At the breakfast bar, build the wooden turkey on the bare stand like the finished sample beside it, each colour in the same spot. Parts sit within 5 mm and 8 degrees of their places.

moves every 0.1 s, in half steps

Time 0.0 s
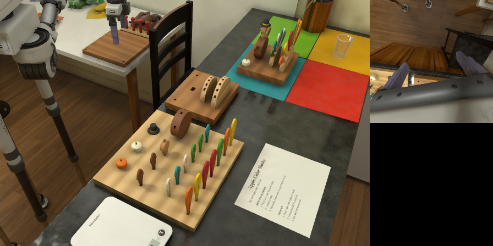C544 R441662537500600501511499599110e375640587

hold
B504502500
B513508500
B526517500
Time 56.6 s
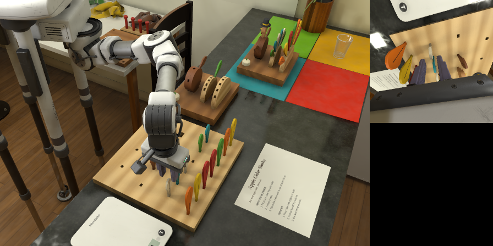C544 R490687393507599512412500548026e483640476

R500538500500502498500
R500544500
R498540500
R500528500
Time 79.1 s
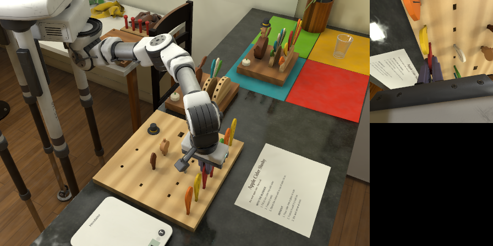C544 R516688400510598518412500548005e485643476

hold
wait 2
R500486500
R499470502
R491450512
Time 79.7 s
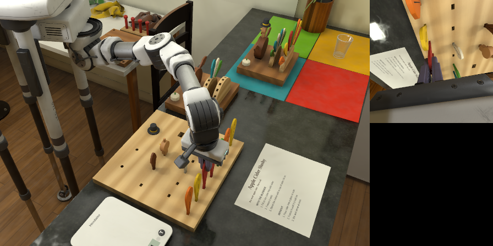C544 R515684401510598518413500549005e484642476

R487440530498500500500
R481438558493500504500
R481442583488500509500
R484448596482500512500
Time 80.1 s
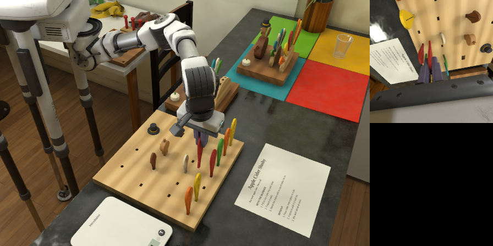C544 R512672414507599511413501549005e488633490

R489456599478500513500
R495462602478500513500e529504639
R504464604477500514500e524520636
R513470606475500516500e515526634
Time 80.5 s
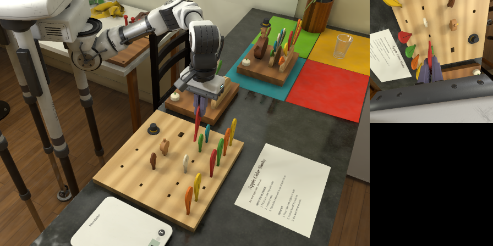C544 R511664435499600495413501549005e494632519

R517474605473500517500e504528631
R521478604473500517500e498538624
R527482605473500517500e491542617
R531486604473500515500e483538609
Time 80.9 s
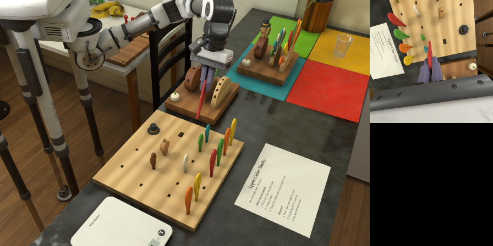C544 R516660457487596476413501549005e494639545

R534490601473500515500e478544600
R538494600473500515500
R542500599473500517500
R543504597473500517500
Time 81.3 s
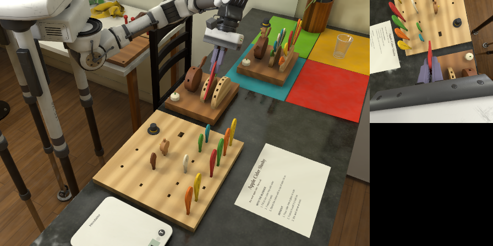C544 R525659478477587457413501549005e490650564

R545506596475500514500
R547510596476500512500e482546543
R549514595477500514500e482534535
R551518595478500513500e484518526
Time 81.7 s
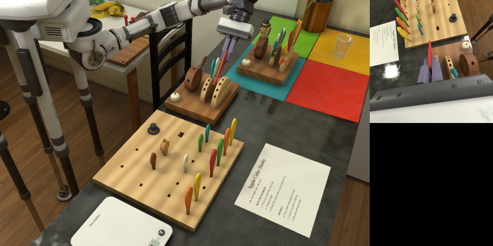C544 R535661498468575442413500549005e487660573

R551522595480500511500e488508519
R553526592485500508500e490496511
R553528592491500504500e500490498
R551534593497500503500e507486488
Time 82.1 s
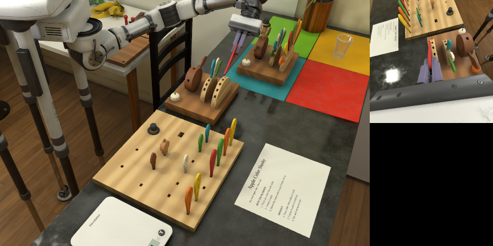C544 R547666517464567435413501549005e485660576

R548544589e507488484
R537552578e509500486
R524558560e504512493
R509550531e497516505
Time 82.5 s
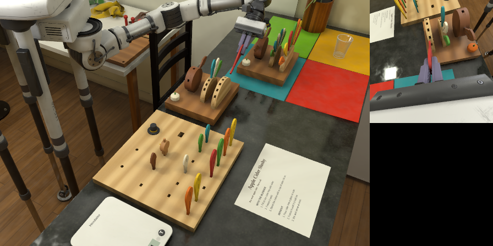C544 R554677532464567435413501549005e487660573

R497534507
R493516496
hold
hold
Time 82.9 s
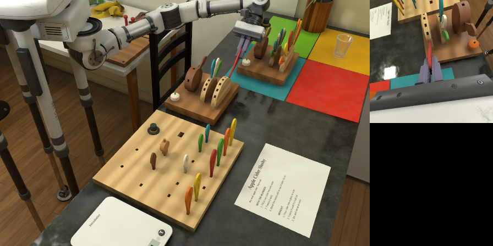C544 R553680532464568435413500549005e486662575

hold
R501500498
R501502496
R501504494
R499504494
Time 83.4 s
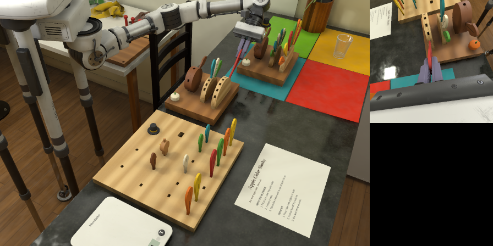C544 R553681531464568435413500549005e486662575

R496504493
R494504493
R496504493
R496504493
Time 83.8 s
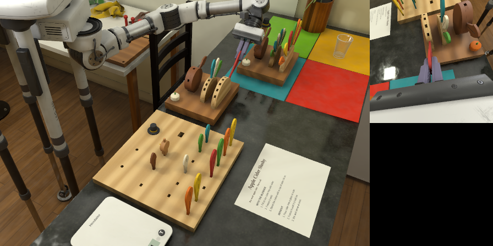C544 R552682530464568436413500549005e485663576

R496506493
R496506493
R496504493
R496504493
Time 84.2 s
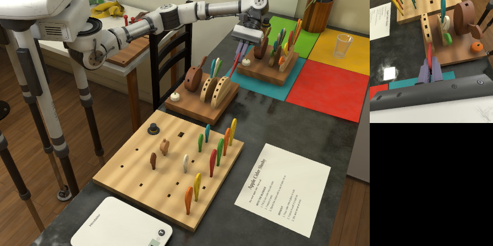C544 R551683528464568436413500549005e485664577

R496504493498500499500
R496506493
R496506491
R496506491
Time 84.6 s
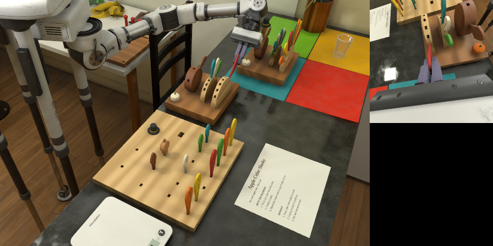C544 R550684526464567435413501549005e484665578

hold
hold
hold
R500500498500500500517
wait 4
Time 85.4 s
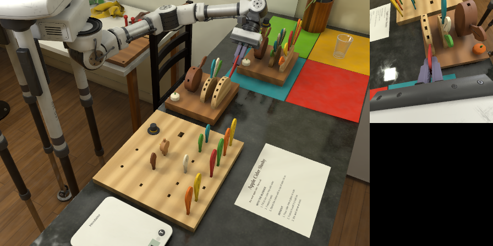C544 R550684526464567435413501549005e484665579

hold
hold
hold
R500500502
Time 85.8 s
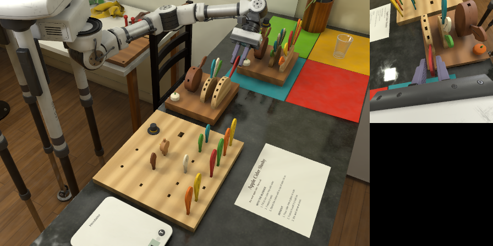C544 R550684526464567435413501549022e484665579

hold
hold
hold
R502488501
R502474500
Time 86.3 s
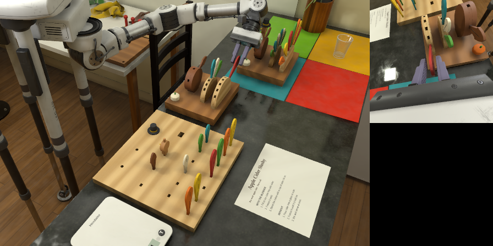C544 R550683526464567435413501549022e484665578

R492458473
R478450442500500500504
R468452417
R465462404e498478499
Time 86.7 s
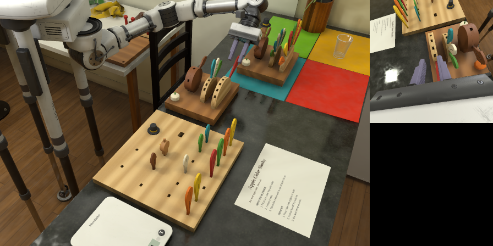C544 R545673513464567435413501549026e484661578

R465472397504500499500
R467480395507500496500
R469484394511500493500
R469488396515500492500
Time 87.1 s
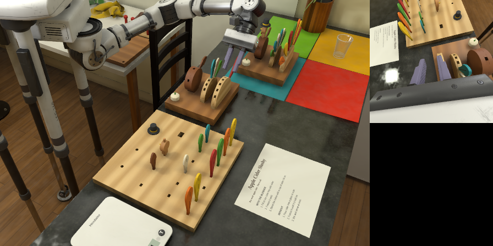C544 R538669491467573440413501549026e485656575

R471492396518500490500
R471496394520500489500e517448451
R473498395522498489500
R473500395523498486500
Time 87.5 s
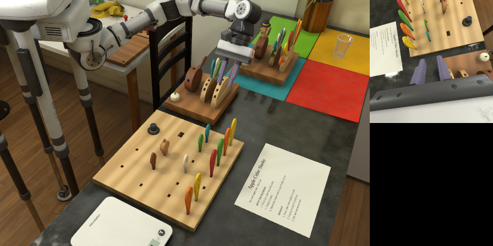C544 R532669469473583452413500549026e489646565

R474502397523500486500
R474502397525500486500e526470412
R476502397525500486500e532488400
R475504395525500486500e528492393
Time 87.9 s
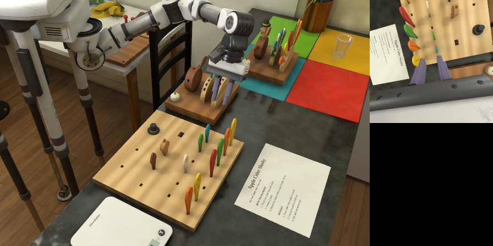C544 R526669448482593468413500549026e494639546

R475504395525500486500e522492384
R476504397525500486500e514492375
R476506397525498486500e501486372
R476506397525498486500
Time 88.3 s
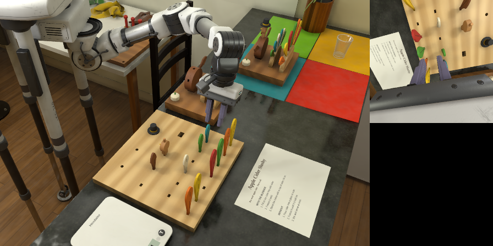C544 R520670426492599485412500548026e496637520

R474504397523500486500
R473504395520500487500
R471504396518500490500
R471506396516500490500
